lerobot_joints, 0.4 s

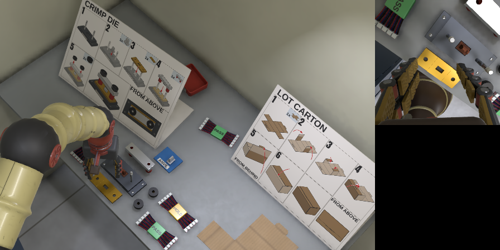R joints 3 15 49 82 0 34 -15, 578 -31 850, 0 0 -100, 20 -98 0, 65. Torso joints 240. Base. Camera -167 -394 2489, 51 9 -86, 27 -96 6
{"j1.pos": 3.3, "j2.pos": 15.1, "j3.pos": 48.6, "j4.pos": 82.1, "j5.pos": -0.1, "j6.pos": 33.9, "j7.pos": -14.7, "grip.pos": 49, "t1.pos": 240.0, "forward.pos": 0.0, "left.pos": 0.0, "turn_left.pos": 0.0}

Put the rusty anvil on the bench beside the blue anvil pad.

{"j1.pos": 4.8, "j2.pos": 18.4, "j3.pos": 46.6, "j4.pos": 78.4, "j5.pos": -0.2, "j6.pos": 36.4, "j7.pos": -40.6, "grip.pos": 15, "t1.pos": 239.9, "forward.pos": 0.0, "left.pos": 0.0, "turn_left.pos": 0.0}
